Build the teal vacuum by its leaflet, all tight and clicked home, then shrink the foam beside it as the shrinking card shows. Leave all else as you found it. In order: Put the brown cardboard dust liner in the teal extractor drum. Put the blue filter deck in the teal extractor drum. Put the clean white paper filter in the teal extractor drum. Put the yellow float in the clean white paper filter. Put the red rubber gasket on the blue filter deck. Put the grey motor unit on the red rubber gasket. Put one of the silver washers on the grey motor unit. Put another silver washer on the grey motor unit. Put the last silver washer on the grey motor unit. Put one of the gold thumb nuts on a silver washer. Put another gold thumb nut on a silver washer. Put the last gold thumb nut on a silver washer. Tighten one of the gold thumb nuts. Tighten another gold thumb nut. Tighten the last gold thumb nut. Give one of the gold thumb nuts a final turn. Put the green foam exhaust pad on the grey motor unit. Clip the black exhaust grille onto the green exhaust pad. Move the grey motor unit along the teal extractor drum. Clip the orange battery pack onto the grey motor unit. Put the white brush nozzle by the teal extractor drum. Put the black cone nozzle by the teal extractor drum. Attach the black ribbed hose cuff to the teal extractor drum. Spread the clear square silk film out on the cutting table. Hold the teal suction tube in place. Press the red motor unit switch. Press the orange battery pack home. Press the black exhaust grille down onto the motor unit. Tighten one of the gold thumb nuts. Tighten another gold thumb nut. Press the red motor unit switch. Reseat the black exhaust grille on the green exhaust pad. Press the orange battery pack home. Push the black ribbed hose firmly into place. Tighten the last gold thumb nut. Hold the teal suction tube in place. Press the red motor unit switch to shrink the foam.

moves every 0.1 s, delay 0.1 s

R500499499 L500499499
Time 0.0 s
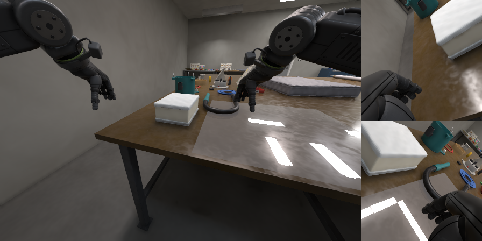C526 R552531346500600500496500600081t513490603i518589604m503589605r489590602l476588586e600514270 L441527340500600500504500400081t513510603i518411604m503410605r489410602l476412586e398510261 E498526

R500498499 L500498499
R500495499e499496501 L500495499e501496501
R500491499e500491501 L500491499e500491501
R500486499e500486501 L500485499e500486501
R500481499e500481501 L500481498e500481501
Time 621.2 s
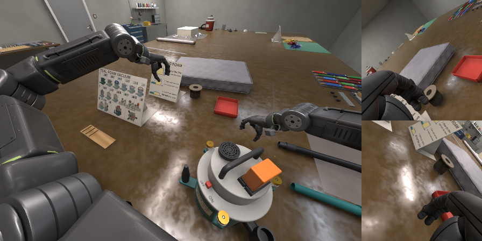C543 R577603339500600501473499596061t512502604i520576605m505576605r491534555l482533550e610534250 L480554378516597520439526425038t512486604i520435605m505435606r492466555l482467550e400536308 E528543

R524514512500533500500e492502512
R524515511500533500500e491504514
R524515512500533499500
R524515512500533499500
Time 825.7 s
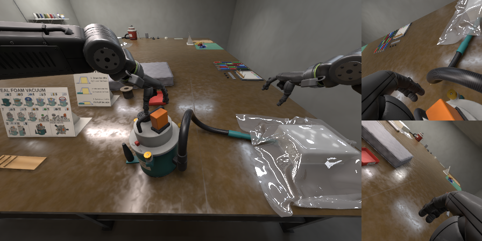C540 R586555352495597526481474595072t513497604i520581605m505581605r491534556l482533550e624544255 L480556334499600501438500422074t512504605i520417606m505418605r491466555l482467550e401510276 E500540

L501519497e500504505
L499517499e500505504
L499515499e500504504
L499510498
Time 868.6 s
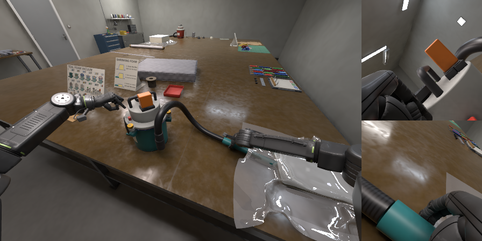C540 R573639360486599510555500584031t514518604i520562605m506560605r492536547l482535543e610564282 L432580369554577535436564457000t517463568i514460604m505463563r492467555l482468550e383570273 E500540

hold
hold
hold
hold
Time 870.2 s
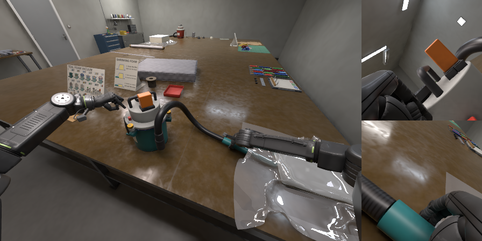C540 R573639360486599510555500584031t514517605i520562605m504560605r492536547l482535543e610564282 L432580369554577535436564457000t517463568i514460604m505463563r492467555l482468550e383570273 E500540

Rt500499500i500501500m500501500 L496479486
Rt500499500i500502500m500502500 L496477485
Rt500499500i500502500m500502500 L496478485e492487489
Rt500498500i500502500m500502500 L495478485e493488491
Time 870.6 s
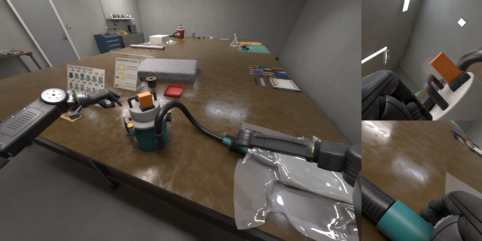C540 R573639360486599510555500584036t515514605i520564606m505562605r492536547l482535543e610564282 L430573365554577535436564457000t517463568i514460604m505463563r492467555l482468550e381567270 E500540

Rt499492499i500508500m500508500r500499503l500498502 L495477485
Rt499489500i500513500m500513500l500499503 L495478486
Rt499488500i500514500m500514500r500498506l500498504 L498485489
Rt499493500i500508500m501508500r500500503l500500502 L499492494
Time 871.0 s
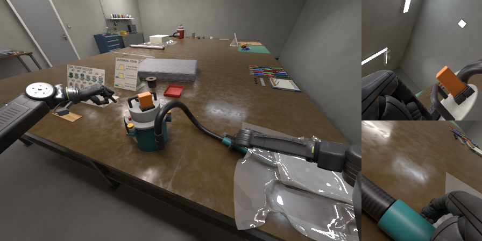C540 R573639360486599510555500584055t514506605i520574606m505572606r492535549l481534545e610564282 L428566361554577535436564457000t517463568i514460604m505463563r492467555l482468550e378563266 E500540

Ri500501500r499500503l500500501
R500498499r500499503l501499503
R500491499
R500483499r500499502
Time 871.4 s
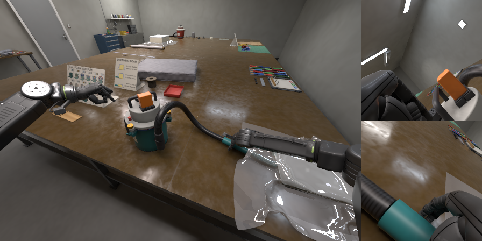C540 R572639360486599510555500584064t513501605i520578606m506578606r492534554l482533548e610564282 L428565360554577535436564457000t517463568i514460604m505463563r492467555l482468550e378563265 E500540

R500477498l500500501
R501473497
R499466494e505484496
R498458491
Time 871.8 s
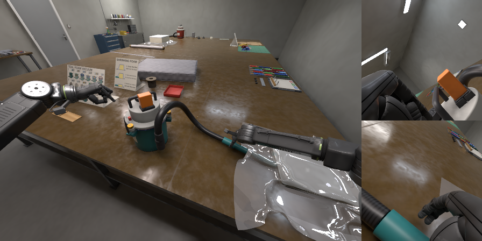C540 R572631359486598510555499584064t513501604i520578606m506578606r492534555l482533550e612562281 L428565360554577535436564458000t517463568i514460604m505463563r492467555l482468550e378563265 E500540

R496450487
R495445484
R494442482
R493441481e507477488
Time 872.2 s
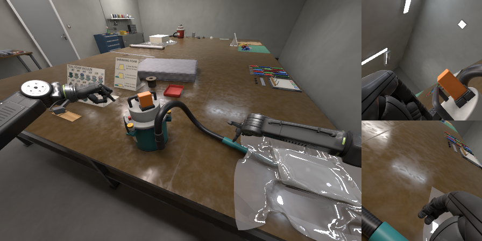C540 R571614355486598510555499584064t513501604i520578606m506578606r492534555l482533550e615555277 L428565360554577535436564458000t517463568i514460604m505463563r492467555l482468550e378563265 E500540

R494441481e505477490
R494441481e503470490
R494441482e501464490
R494444482e499463490
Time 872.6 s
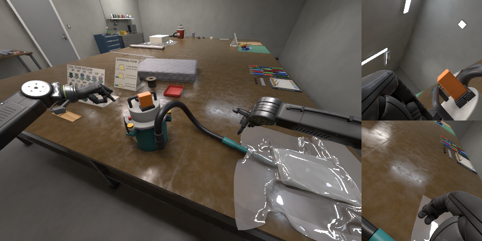C540 R569594349486598510555499584064t513501604i520578606m506578606r492534555l482533550e617547272 L428565360554577535436564458000t517463568i514460604m505463563r492467555l482468550e378563266 E500540

R496460487e498472493
R498479492
R499493497
hold
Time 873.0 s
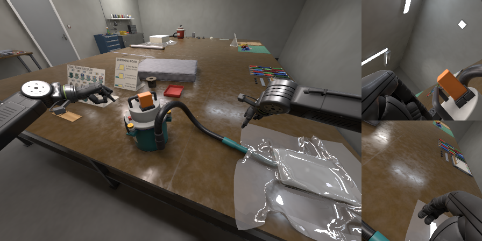C540 R567581346486598510555499584064t513501604i520578606m506578606r492534555l482533550e617537270 L428565360554577535436564458000t517463568i514460604m505463563r492467555l482468550e378563266 E500540

hold
hold
hold
E490500
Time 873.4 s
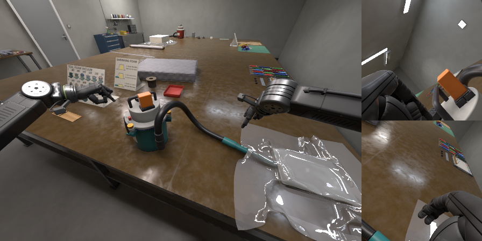C540 R567581346486599510555500584064t513501604i520578606m506578606r492534555l482533550e617537269 L428565360554577535436564457000t517463568i514460604m505463563r492467555l482468550e378563266 E500540

E465502
E432505
E402507
E386509
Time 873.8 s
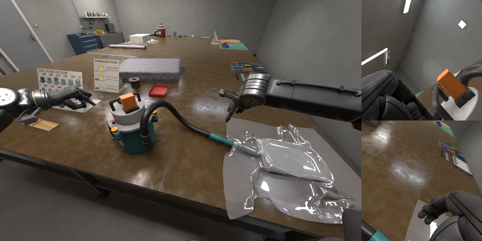C541 R538581359484599506534500594064t513501604i520578606m506578606r492534555l482533550e604537296 L399565340544577547448564444000t517463568i514460604m505463563r492467555l482468550e372562236 E486541

R501499499 E389508
E410507
E444504
hold
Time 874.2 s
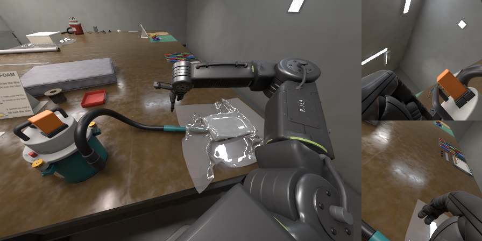C543 R485580364483599500495500600064t513501604i520578606m506578606r492534555l482533550e570536331 L364564294523577560473564428000t517463568i514460604m505463563r492467555l482468550e379562188 E464543

hold
hold
hold
hold
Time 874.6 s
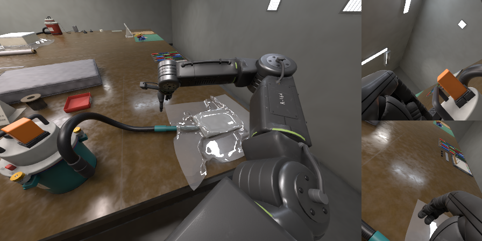C543 R477580363483599499489500599064t513501604i520578606m506578606r492534555l482533550e564536335 L361564286519577561478564427000t517463568i514460604m505463563r492467555l482468550e382562181 E461543

hold
hold
hold
hold
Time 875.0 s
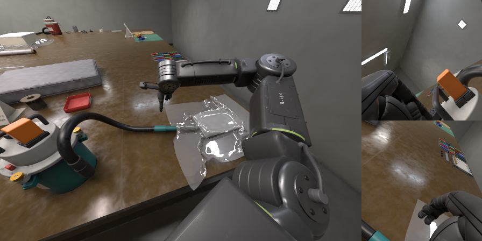C543 R477580363483599499489500599064t513501604i520578606m506578606r492534555l482533550e564536335 L361564286519577561478564427000t517463568i514460604m505463563r492467555l482468550e382562180 E461543

hold
hold
hold
hold
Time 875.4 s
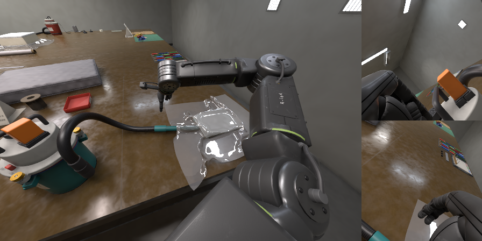C543 R477580363483599499489500599064t513501604i520578606m506578606r492534555l482533550e564536335 L361564286519577561478564427000t517463568i514460604m505463563r492467555l482468550e382562180 E461543

hold
hold
hold
hold
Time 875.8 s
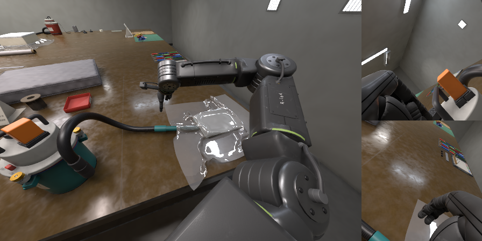C543 R477580363483599499489500599064t513501604i520578606m506578606r492534555l482533550e564536335 L361564286519577561478564427000t517463568i514460604m505463563r492467555l482468550e382562180 E461543

hold
hold
Lt500500509i499490503m500500505r500500502
Lt498510528i500473504m499494522r500502514l500502507
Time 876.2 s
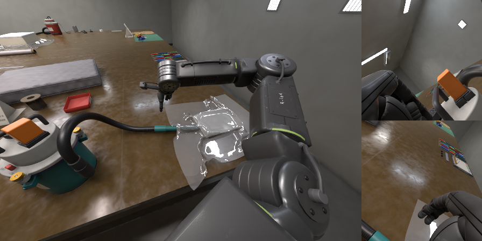C543 R477580363483599499489500599064t513501604i520578606m506578606r492534555l482533550e564536335 L361564286519577561478564427000t517463568i514460605m505463563r492467555l482468550e382562180 E461543

Lt496532536i502459502m499473538r498486538l500496526
Lt496543526i502462498m498453535r498459544l496473539
Lt497538510i504474496m498457520r498446531l497444527
Lt499522499m501471505r500456510l497451510
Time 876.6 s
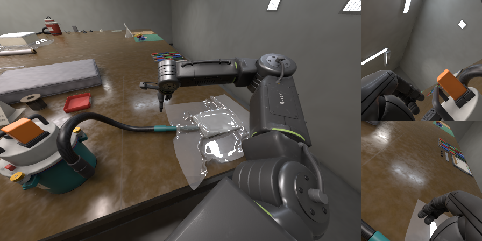C543 R477580363483599499489500599064t513501604i520578606m506578606r492534555l482533550e564536335 L361564286519577561478564427058t513496605i516419607m503431604r490444600l481455585e382562180 E461543

Lm501487500r500479500l497472497
Lr500491498l499492497
Ll499496498
Ll499497498
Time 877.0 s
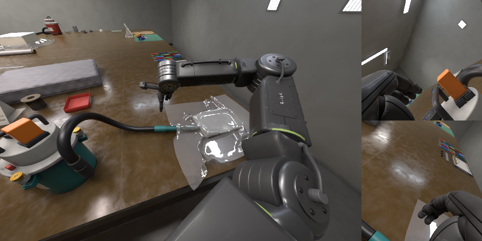C543 R477580363483599499489500599064t513501604i520578606m506578606r492534555l482533550e564536335 L361564286519577561478564427081t513510603i518412605m504411606r490411602l477415587e382562180 E461543

Lr500499500
hold
hold
hold
